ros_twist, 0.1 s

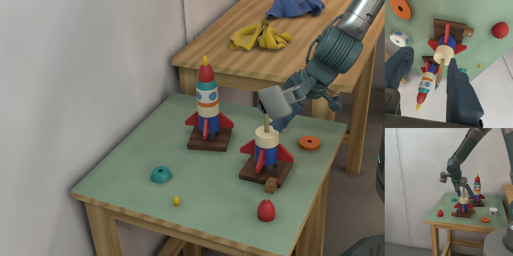R 396 308 166, 50 -11 -86, 23 97 1, 70. Base. Camera 151 1320 823, 36 -77 -54, -92 -38 -7

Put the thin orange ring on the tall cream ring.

twist: {linear: {x: -0.086, y: -0.113, z: 0.024}, angular: {x: 0.13, y: 0.42, z: 0.47}}
gripper: {position: 0.070}
cmd_vel: {linear: {x: 0.000, y: 0.000}, angular: {z: 0.00}}
